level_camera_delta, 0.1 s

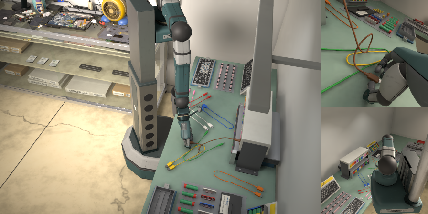R 166 1259 1033, 30 95 -6, -22 0 -98, 14, tips 17 27 106, 17 68 108, 6 44 74. Base. Camera 1255, 0 69 72, 100 0 0

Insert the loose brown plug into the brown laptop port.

R500500500500500500493t500505500i500495500m500500499
